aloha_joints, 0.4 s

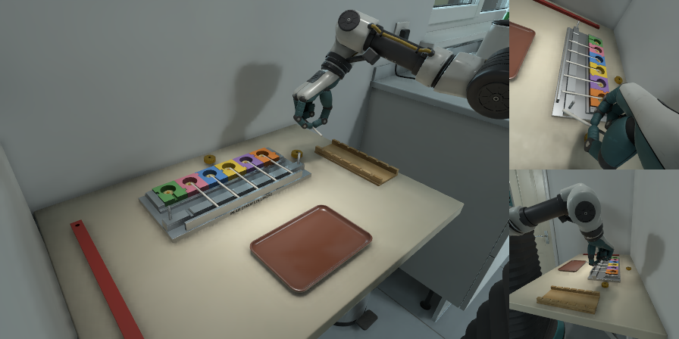R joints 34 25 70 56 -89 -47, 541 -321 93, -11 11 -99, 69 72 0, 0, tips 18 38 106, 19 52 108, 6 44 65, -10 42 57, -21 41 52. Torso joints 426. Base. Camera 317 377 425, 40 -75 -53, -87 -49 2
[0.593, 0.431, 1.226, 0.971, -1.545, -0.826, 0.00, 0.018, 0.038, 0.106, 0.019, 0.052, 0.108, 0.006, 0.044, 0.065, -0.010, 0.042, 0.057, -0.021, 0.041, 0.052, 0.426, 0.000, 0.000, 0.000]

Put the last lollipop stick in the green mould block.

[0.594, 0.428, 1.224, 0.965, -1.542, -0.821, 0.00, 0.018, 0.041, 0.105, 0.020, 0.048, 0.106, 0.006, 0.044, 0.065, -0.010, 0.041, 0.058, -0.021, 0.041, 0.052, 0.426, 0.003, 0.003, 0.019]
